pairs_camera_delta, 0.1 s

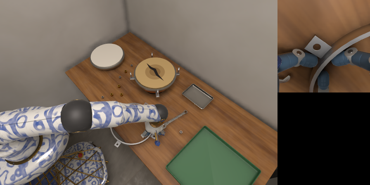R 68 206 912, -6 49 87, -91 -37 15, 24, tips 0 -19 133, 19 10 132, -17 9 133. Base. Camera 1642, -7 -55 -83

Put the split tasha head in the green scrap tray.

position x=-1 y=-3 z=-4 grip=-2 thumb thumb_x=+0 thumb_y=-1 thumb_z=+0 index index_x=-2 index_y=+0 index_z=+0 middle middle_x=+1 middle_y=+0 middle_z=+0 | base forward=+0 left=+0 turn_left=+0.0
